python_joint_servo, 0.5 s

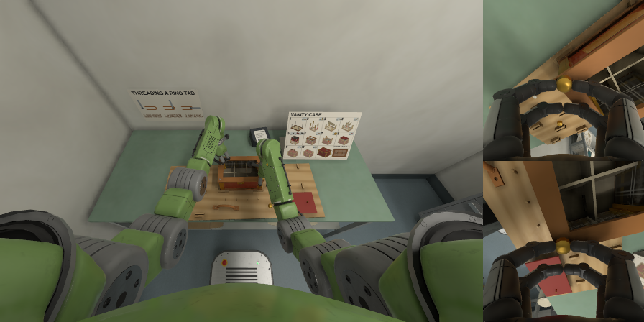R joints -13 8 14 87 120 142 149, 491 -122 132, -1 -7 -100, 98 -22 1, 18, tips 19 -17 130, 18 17 131, -18 7 127, -18 -8 127. L joints -9 28 33 28 142 112 -155, 609 127 131, -5 4 -100, -60 -80 0, 18, tips 19 17 131, 18 -16 131, -18 -8 127, -18 8 127. Torso joints 843. Base. Head 0 56. Camera 106 0 877, 56 0 -83, 0 -100 0
right.servo_j([-0.226, 0.139, 0.245, 1.516, 2.095, 2.484, 2.593])
right.gripper.move(0.018)
right.move_thumb(0.019, -0.017, 0.130)
right.move_index(0.018, 0.017, 0.131)
right.move_middle(-0.018, 0.007, 0.127)
right.move_ring(-0.018, -0.008, 0.127)
left.servo_j([-0.149, 0.482, 0.569, 0.495, 2.471, 1.955, -2.700])
left.gripper.move(0.018)
left.move_thumb(0.019, 0.017, 0.131)
left.move_index(0.018, -0.016, 0.131)
left.move_middle(-0.018, -0.008, 0.127)
left.move_ring(-0.018, 0.008, 0.127)
torso.move(0.843)
base.move(0.000, 0.000, 0.000)
head.move(0.001, 0.978)

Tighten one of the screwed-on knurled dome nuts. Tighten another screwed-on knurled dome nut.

right.servo_j([-0.225, 0.133, 0.257, 1.512, 2.101, 2.475, 2.496])
right.gripper.move(0.019)
right.move_thumb(0.019, -0.018, 0.130)
right.move_index(0.018, 0.018, 0.131)
right.move_middle(-0.018, 0.009, 0.128)
right.move_ring(-0.018, -0.010, 0.128)
left.servo_j([-0.149, 0.488, 0.557, 0.505, 2.472, 1.967, -2.608])
left.gripper.move(0.019)
left.move_thumb(0.019, 0.019, 0.130)
left.move_index(0.018, -0.017, 0.131)
left.move_middle(-0.018, -0.009, 0.128)
left.move_ring(-0.018, 0.009, 0.128)
head.move(0.003, 0.978)
